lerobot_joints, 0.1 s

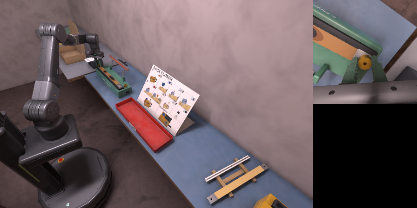R joints -56 54 51 0 75 -168, 484 505 114, 0 0 -100, -70 72 0, 24. Torso joints 412. Base. Camera 263 -784 787, 40 62 -68, 86 -52 4
{"j1.pos": -55.7, "j2.pos": 54.4, "j3.pos": 51.1, "j4.pos": -0.1, "j5.pos": 74.6, "j6.pos": -168.4, "grip.pos": 22, "t1.pos": 412.2, "forward.pos": 0.0, "left.pos": 0.0, "turn_left.pos": 0.0}

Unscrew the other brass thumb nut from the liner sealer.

{"j1.pos": -55.6, "j2.pos": 54.4, "j3.pos": 50.8, "j4.pos": -0.1, "j5.pos": 74.9, "j6.pos": -168.4, "grip.pos": 36, "t1.pos": 412.3, "forward.pos": 0.1, "left.pos": 0.0, "turn_left.pos": 0.0}
